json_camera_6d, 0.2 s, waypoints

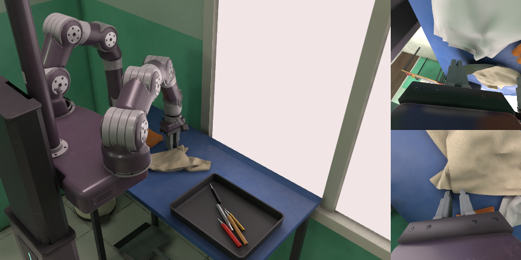R -94 61 1682, -4 83 55, -71 36 -60, 22. L -246 99 1570, 24 97 -1, 76 -18 62, 2. Base. Camera 1041, 1 -82 -58
{"right": {"position": [-0.094, 0.061, 1.682], "rotation": [0.701, 0.413, -0.582, -0.713, 0.365, -0.599], "gripper": 0.022}, "left": {"position": [-0.246, 0.099, 1.570], "rotation": [-0.602, 0.155, 0.784, 0.762, -0.183, 0.621], "gripper": 0.002}, "base": [0.000, 0.000, 0.000]}

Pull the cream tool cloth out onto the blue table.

{"right": {"position": [-0.094, 0.061, 1.682], "rotation": [0.701, 0.413, -0.582, -0.713, 0.365, -0.599], "gripper": 0.022}, "left": {"position": [-0.246, 0.099, 1.570], "rotation": [-0.602, 0.154, 0.784, 0.762, -0.182, 0.621], "gripper": 0.000}, "base": [0.000, 0.000, 0.000]}
